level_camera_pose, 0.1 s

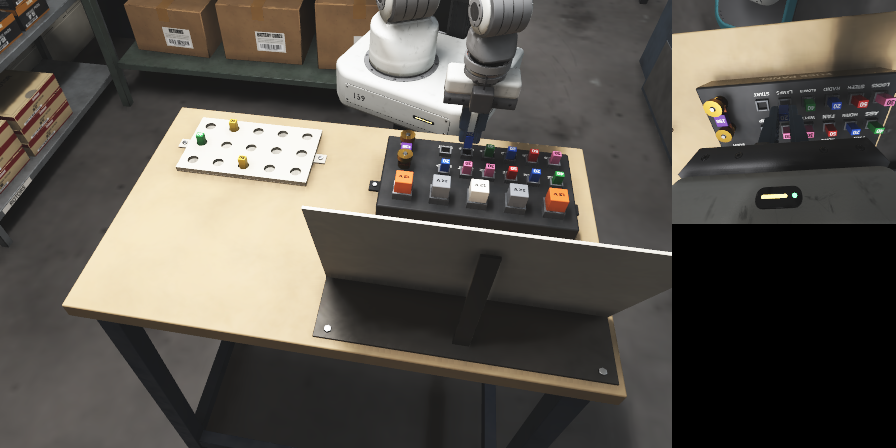R 219 581 694, -1 100 0, 98 1 -17, 13. Base. Camera 679, -1 76 65, 100 2 0
R555645424499600500598501483013 B500500500

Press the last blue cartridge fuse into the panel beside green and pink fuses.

R555647423500600500598500483000
